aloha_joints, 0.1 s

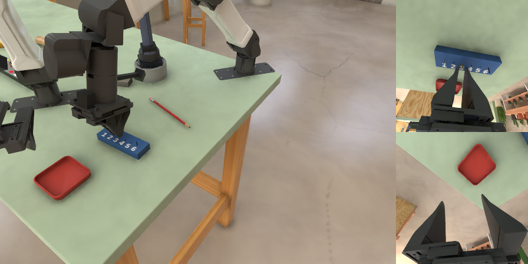R joints 0 21 78 78 89 -2, 397 -297 128, 7 2 -100, -4 100 1, 75. L joints 62 45 61 58 94 12, 293 -125 37, 20 -21 -96, 75 66 1, 13. Camera 792 -89 451, -71 22 -67, 29 96 1
[1.076, 0.785, 1.060, 1.017, 1.647, 0.215, 0.17, 0.006, 0.363, 1.357, 1.355, 1.554, -0.035, 1.00]

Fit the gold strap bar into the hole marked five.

[1.076, 0.785, 1.061, 1.015, 1.647, 0.217, 0.00, 0.006, 0.363, 1.357, 1.355, 1.554, -0.035, 1.00]
